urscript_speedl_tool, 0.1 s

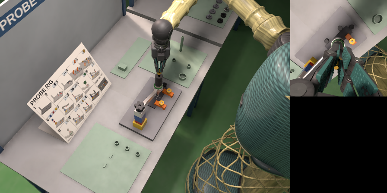R 78 1020 860, 1 100 0, 100 -1 1, 9. Base. Camera 1281, 1 83 56, 100 -1 0

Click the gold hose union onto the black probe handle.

speedl(in_tool([-0.001, -0.009, 0.005, 0.00, 0.00, 0.00]), a=5)
rq_move(255)
set_base([0.000, 0.000, 0.00])
